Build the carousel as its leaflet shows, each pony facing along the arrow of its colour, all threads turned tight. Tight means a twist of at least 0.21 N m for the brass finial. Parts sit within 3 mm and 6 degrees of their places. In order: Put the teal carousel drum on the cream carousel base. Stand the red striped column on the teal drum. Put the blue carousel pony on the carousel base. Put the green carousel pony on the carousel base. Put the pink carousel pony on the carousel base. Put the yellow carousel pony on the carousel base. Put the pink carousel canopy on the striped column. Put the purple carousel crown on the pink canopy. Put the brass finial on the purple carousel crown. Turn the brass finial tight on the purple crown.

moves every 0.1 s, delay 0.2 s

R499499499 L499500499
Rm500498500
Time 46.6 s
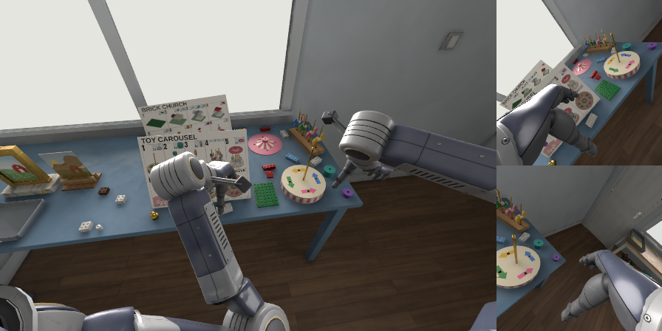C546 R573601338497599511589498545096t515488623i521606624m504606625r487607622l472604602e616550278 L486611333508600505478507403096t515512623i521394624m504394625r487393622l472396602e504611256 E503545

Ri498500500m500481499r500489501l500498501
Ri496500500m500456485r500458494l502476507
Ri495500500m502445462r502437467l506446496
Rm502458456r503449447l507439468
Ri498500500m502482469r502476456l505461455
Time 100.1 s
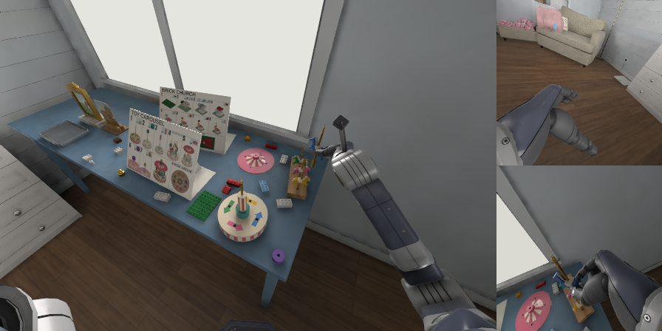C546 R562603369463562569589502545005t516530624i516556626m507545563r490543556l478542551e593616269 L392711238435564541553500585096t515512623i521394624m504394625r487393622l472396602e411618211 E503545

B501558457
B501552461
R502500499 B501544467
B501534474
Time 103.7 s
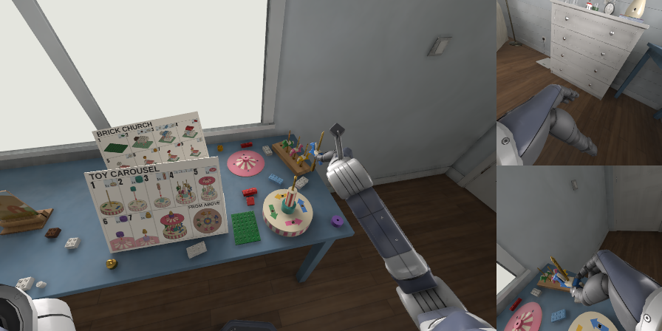C546 R561608365468562572592502540005t515531624i516556626m507545563r490543556l478542551e593620266 L392711238435565541553500585096t515512623i521394624m504394625r487393622l472396602e415618208 E503545

R492541479502511500500e473521468
R494540483502509500500e475517469
R496536489501505499500e480512473
R498531494500502499500e485508479
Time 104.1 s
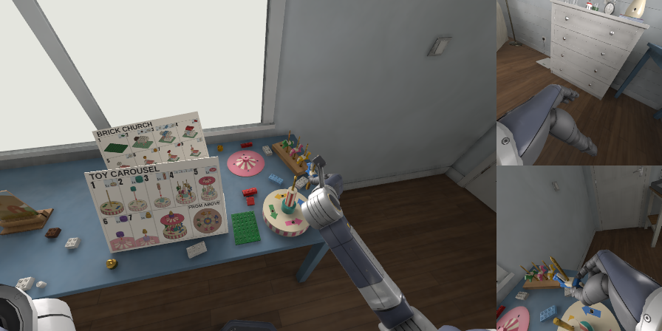C546 R558627356482559579598501522005t515531624i516556626m507545563r490543556l478542551e579631250 L393711238436565541553500585096t515512623i521394624m504394625r487393622l472396602e415618209 E503545

R499524497500501500500e490504486
R500518499
R501513499
R501510499
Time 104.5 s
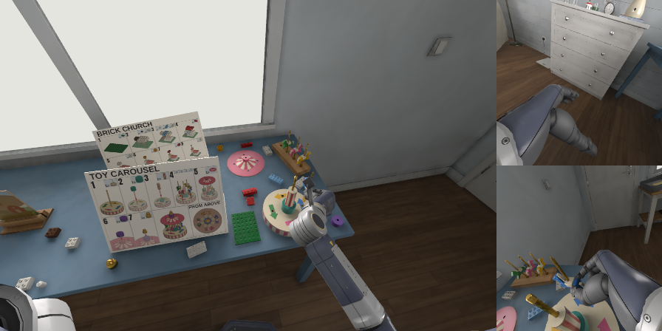C546 R557639354485558580598500518005t515531624i516556626m507545563r490543556l478542551e575634244 L393711238435565541553500585096t515512623i521394624m504394625r487393622l472396602e415618209 E503545

R500507499
R500504499
hold
hold
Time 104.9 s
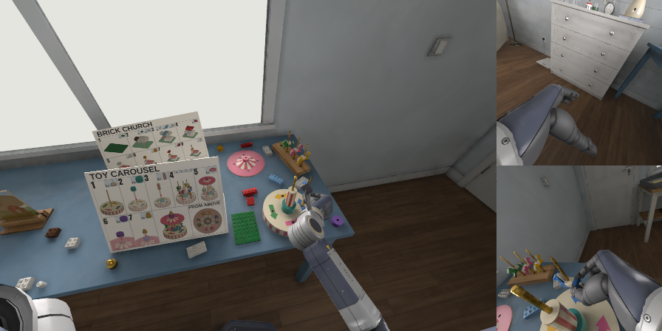C546 R557644354485558580598500518005t515531624i516556626m507545563r490543556l478542551e573634241 L393711238435565541553500585096t515512623i521394624m504394625r487393622l472396602e415618209 E503545

hold
hold
R501500499
R502500499
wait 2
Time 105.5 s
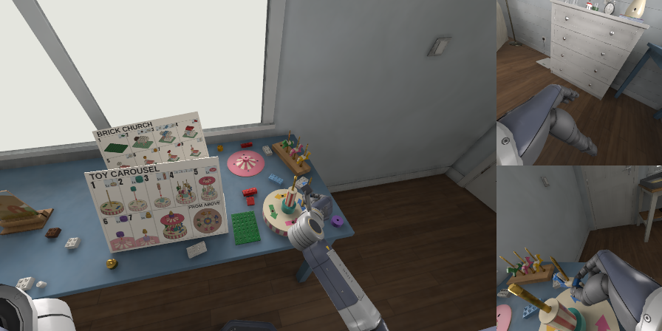C546 R558644354485559580598500518005t515531624i516556626m507545563r490543556l478542551e573634241 L393711238435565541553500585096t515512623i521394624m504394625r487393622l472396602e415618209 E503545

hold
R501500500
R501502500
R501503499501499501500
R501504499
R501504499
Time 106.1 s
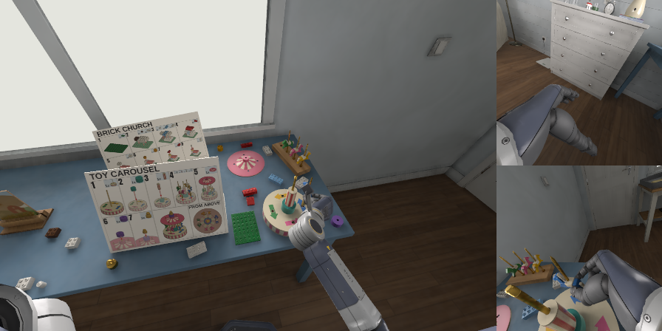C546 R558645354485558580598500518005t515531624i516556626m507545563r490543556l478542551e573634240 L393711238435565541553500585096t515512623i521394624m504394625r487393622l472396602e415618209 E503545

R500505499
R500504500
R500503500
hold
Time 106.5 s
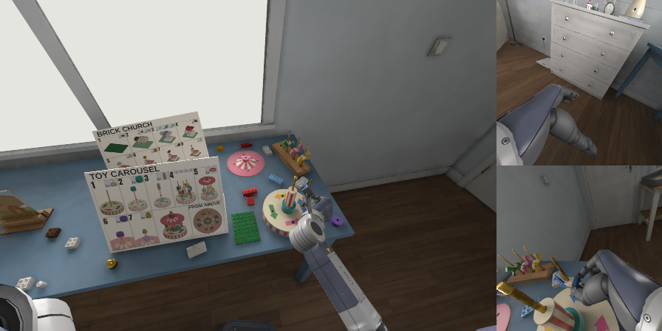C546 R558647354484558580598501519005t515531624i516556626m507545563r490543556l478542551e573634239 L393711238435565541553500585096t515512623i521394624m504394625r487393622l472396602e415618209 E503545

R501500499
hold
hold
R500505499
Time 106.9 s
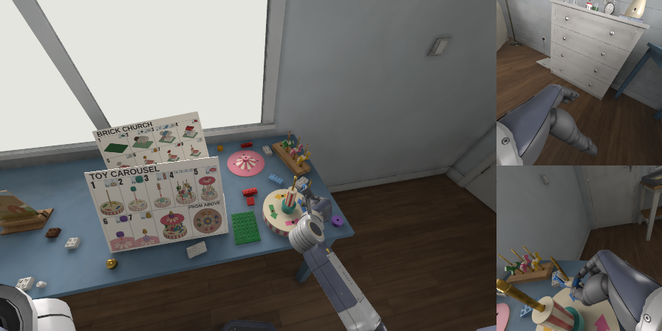C546 R558648354484558580598501519005t515531624i516556626m507545563r490543556l478542551e573634239 L393711238435565541553500585096t515512623i521394624m504394625r487393622l472396602e415618209 E503545

R500510499
R500512498
R500511498501499500500
R501507499
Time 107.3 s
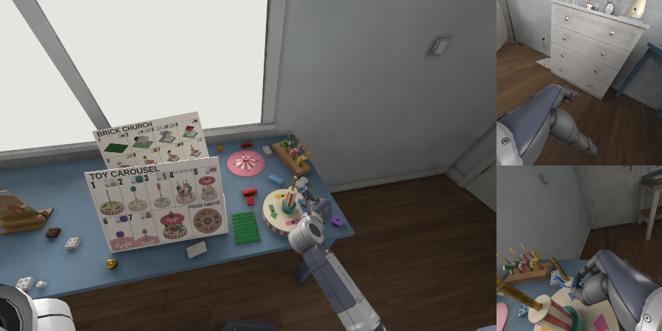C546 R558650354484558580598501519005t515531624i516556626m507545563r490543556l478542551e573634238 L393711238435565541553500585096t515512623i521394624m504394625r487393622l472396602e415618209 E503545

R501501500500500500500
hold
hold
R500500499t502509497i502490496
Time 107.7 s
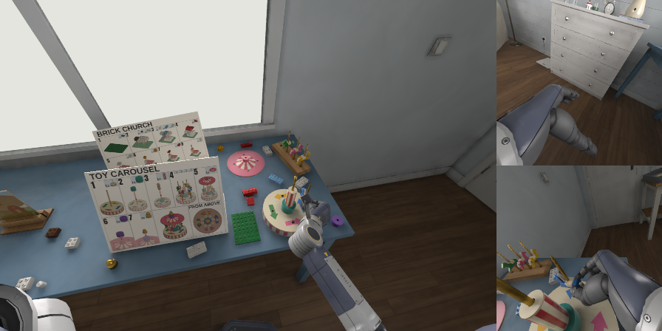C546 R558653354483557580598501520005t515531624i516556626m507545563r490543556l478542551e573634238 L392711238435565541553500585096t515512623i521394624m504394625r487393622l472396602e415618209 E503545

Rt501503499i501496499
Rt500499500i500501500
R500499499t500498500i500502500
Rt500497500i499503500
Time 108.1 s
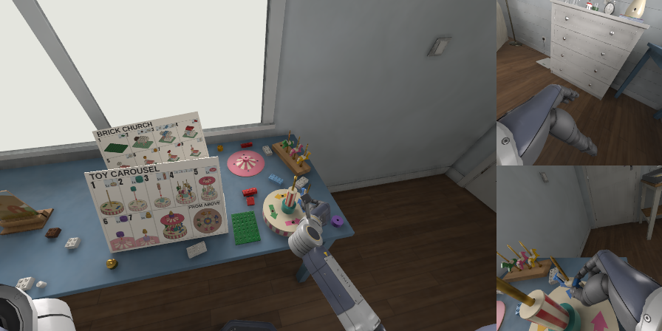C546 R558653354484557580598501520006t516530624i516556626m507545563r490543556l478542551e573634238 L393711238435565541553500585096t515512623i521394624m504394625r487393622l472396602e415618209 E503545

Rt500496500i499504500
Rt500489500i499515499m500498503r500498504l500498503
Rt499489500i499516499m500499504r500499504l500499503
Rt500494500m500499508r500498507l501498506
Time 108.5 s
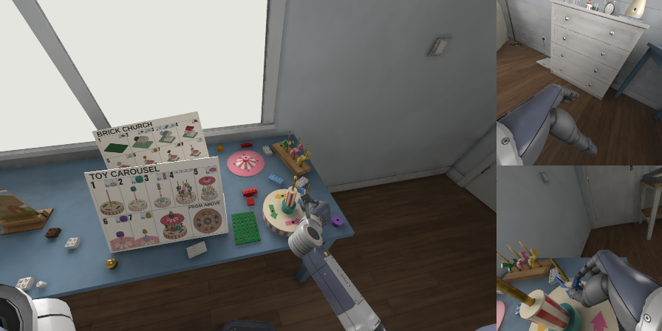C546 R558653353484557580598501520012t515526624i515561626m507545563r490543556l478542551e573634238 L393711238435565541553500585096t515512623i521394624m504394625r487393622l472396602e415618209 E503545

Rt500499500m500499507l501499503
Rm500500506r500500504
Rm500500504r500500502l500500502
R501498498r500500502
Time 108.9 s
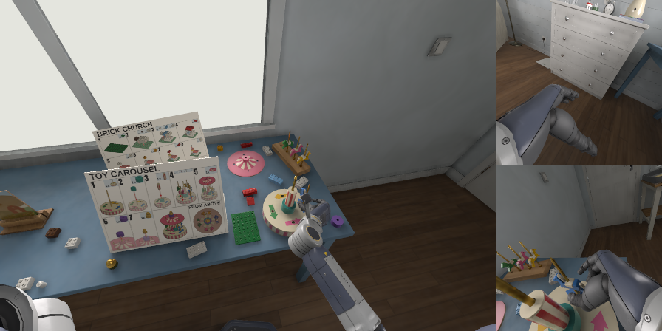C546 R558653353484557580598501520026t515518624i515575625m507543571r490540563l479540556e573634238 L393711238435565541553500585096t515512623i521394624m504394625r487393622l472396602e415618209 E503545

R502493493
R504487486r500500502l500500502
R508480479
R514475476499499500500
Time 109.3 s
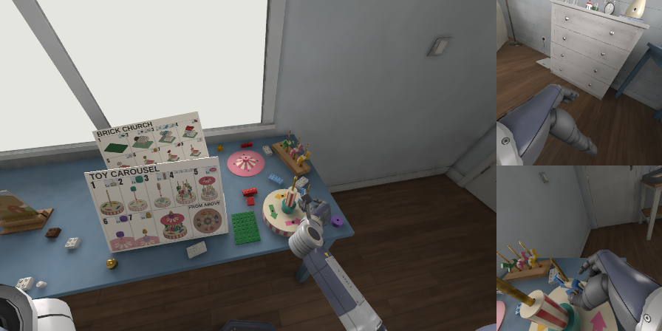C546 R558652352483557580598501520026t515518624i515576625m507543574r490541565l478540558e575634237 L393711238435565541553500585096t515512623i521394624m504394625r487393622l472396602e415618209 E503545

R527476484496496499500
R540479496493493498500
R546484509492492498500e533481500
R547489518492492498500l501499500e534478508
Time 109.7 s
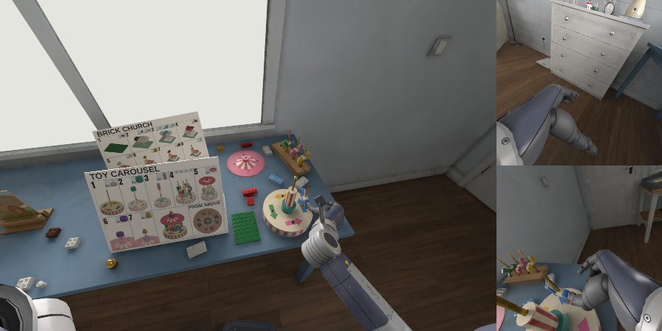C546 R567642344481561577597500523026t515518624i515576625m507543574r490541566l478540559e592627233 L393711238435564541553500585096t515512623i521394624m504394625r487393622l472396602e415618209 E503545

R547491521492492497500e536474513
R548491521493492497500e537469514
R547491521493492497500e536464514
R547492521493492497500e533461515
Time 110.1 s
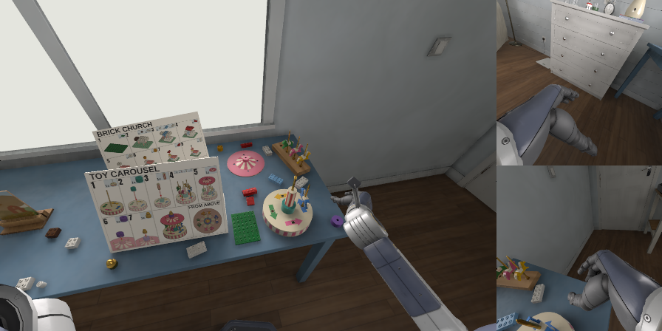C546 R587637351475571566594500535026t515518624i515576625m507543574r490541566l479539560e607615238 L392711238435564541553500585096t515512623i521394624m504394625r487393622l472396602e415618208 E503545

R547492521493492497500e529460516
R546492520493492496500e524461517
R545492519493492496500e519462518
R543492519493493496500e514465520
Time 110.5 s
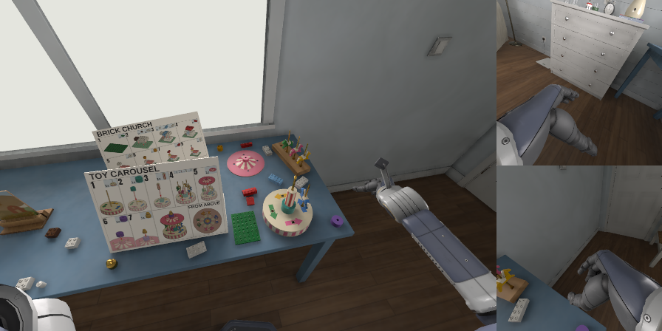C546 R608634361471578555589500546026t515518624i515576625m507543574r490541566l479539559e620598245 L392711238435564541553500585096t515512623i521394624m504394625r487393622l472396602e415618208 E503545

R538492517494494496500e509471519
R530494513496495497500e505479516
R521496508497496498500
R513497505498498498500
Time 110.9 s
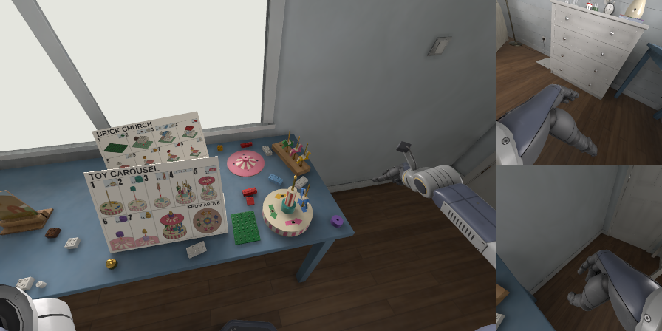C546 R624631368471584545584500555026t515518624i515576625m507543574r490541566l479539559e624587251 L392711238435564541553500585096t515512623i521394624m504394625r487393622l472396602e415618208 E503545

R506497502
hold
R500500499500500500500
R499500499
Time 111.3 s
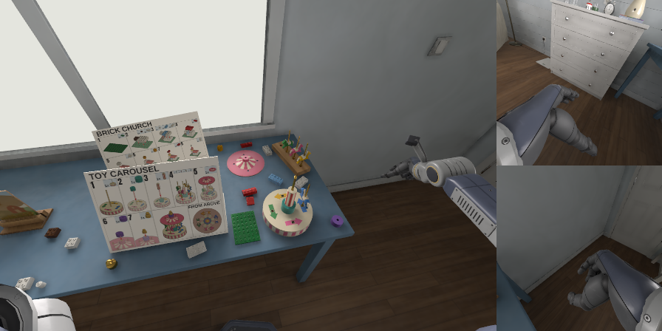C546 R631630371471587541582500558026t515518624i515576625m507543574r490541566l479539559e624583255 L392711238435564541553500585096t515512623i521394624m504394625r487393622l472396602e414618208 E503545

hold
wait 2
R499499498
R498499498
hold
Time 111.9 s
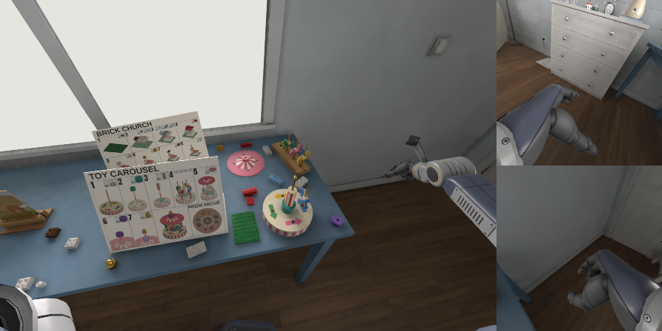C546 R631630371471587541582500558026t515518624i515576625m507543574r490541566l479539559e624583255 L392711238435564541553500585096t515512623i521394624m504394625r487393622l472396602e414618208 E503545

hold
hold
B500497503
B502488511
R500499499 B504476524
